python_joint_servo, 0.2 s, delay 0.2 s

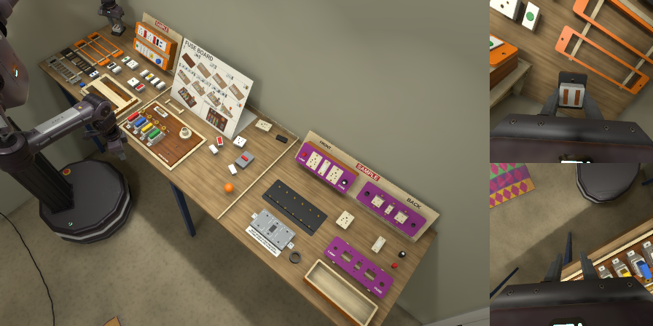R joints 101 71 -112 111 -78 -1 -51, 415 -341 131, 0 0 -100, 0 100 0, 32. L joints 92 63 -106 64 -76 7 144, 505 515 110, 0 0 -100, -80 60 0, 41. Torso joints 809. Base. Camera 633 -1223 1270, 18 50 -85, 95 -33 0
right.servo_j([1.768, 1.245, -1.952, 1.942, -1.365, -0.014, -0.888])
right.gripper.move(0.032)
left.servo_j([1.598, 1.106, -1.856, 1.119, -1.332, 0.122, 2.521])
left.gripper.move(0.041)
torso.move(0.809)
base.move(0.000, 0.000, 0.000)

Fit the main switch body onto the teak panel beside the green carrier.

left.servo_j([1.598, 1.117, -1.851, 1.145, -1.335, 0.114, 2.535])
left.gripper.move(0.031)
